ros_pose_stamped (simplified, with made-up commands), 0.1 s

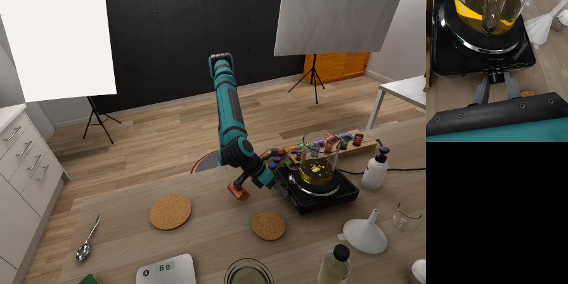R 681 -1 949, 36 57 -74, 92 -6 40, 31. Base. Camera 1166 -327 1603, -79 17 -59, 28 95 -12
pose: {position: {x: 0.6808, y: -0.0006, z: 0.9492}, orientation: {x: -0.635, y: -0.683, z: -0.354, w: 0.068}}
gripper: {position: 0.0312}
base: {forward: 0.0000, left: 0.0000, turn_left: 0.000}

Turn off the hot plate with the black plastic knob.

pose: {position: {x: 0.6820, y: 0.0002, z: 0.9486}, orientation: {x: -0.664, y: -0.674, z: -0.291, w: 0.141}}
gripper: {position: 0.0001}
base: {forward: -0.0001, left: 0.0001, turn_left: 0.000}
